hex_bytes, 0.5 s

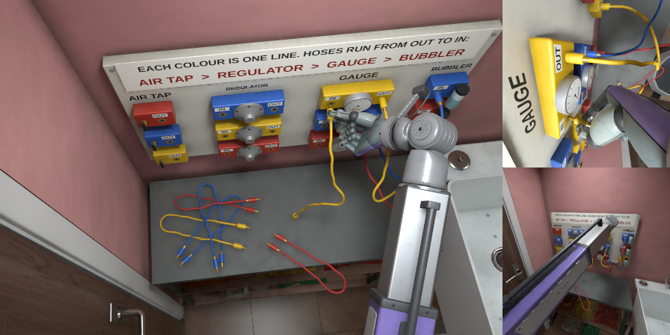R 180 841 482, -86 14 49, 18 98 2, 0, tips 17 38 122, 16 62 122, 7 32 70, -8 29 64, -17 31 56. Base. Camera 1277, 0 92 40, 100 0 0

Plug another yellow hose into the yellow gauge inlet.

8407D37DA800800800FFF8038477D780D7CD7E7800800800800800800800800800800800800
